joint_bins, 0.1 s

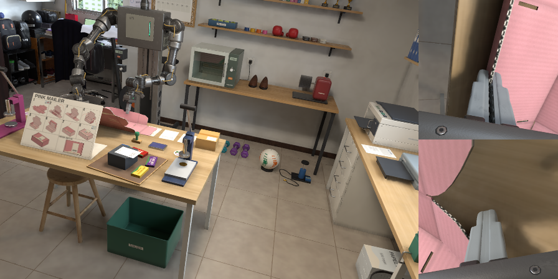R joints 51 17 -97 40 -7 6 81, 674 -154 37, 53 47 -71, 54 -83 -14, 0. L joints 10 1 -42 88 22 -79 -75, 470 65 61, 31 -2 -95, 95 -8 32, 2. Torso joints 908. Base. Camera 2468 927 914, -90 -12 -42, -19 97 13

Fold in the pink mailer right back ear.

132 137 126 154 121 115 126 0 128 128 127 128 128 128 128 0 128 128 128 128
